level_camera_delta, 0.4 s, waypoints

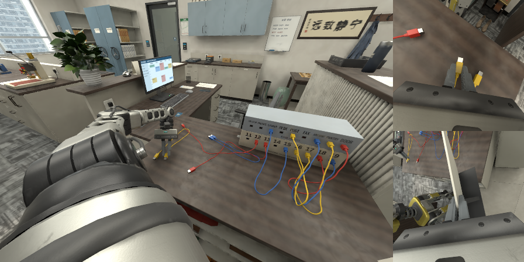R 523 174 -117, -30 82 50, 94 35 0, 4. L -151 469 472, 1 77 -64, -100 0 -1, 14. Base. Head 55 35. Camera 502, 0 57 82, 100 0 0

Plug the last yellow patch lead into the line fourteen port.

R500498500500500501496 L569459466500498500486 B500500500
